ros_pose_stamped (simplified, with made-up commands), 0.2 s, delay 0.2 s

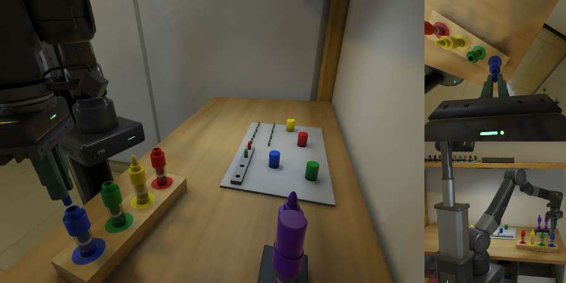R 585 -324 174, 0 0 -100, 73 -69 0, 10. Base. Camera 934 -409 370, -55 71 -44, 81 59 -5
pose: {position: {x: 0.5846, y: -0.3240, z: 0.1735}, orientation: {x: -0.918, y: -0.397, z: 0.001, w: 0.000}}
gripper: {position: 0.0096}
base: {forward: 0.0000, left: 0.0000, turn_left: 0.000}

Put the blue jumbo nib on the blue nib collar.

pose: {position: {x: 0.5855, y: -0.3233, z: 0.1647}, orientation: {x: -0.918, y: -0.397, z: 0.001, w: 0.000}}
gripper: {position: 0.0068}
base: {forward: 0.0001, left: 0.0000, turn_left: 0.000}
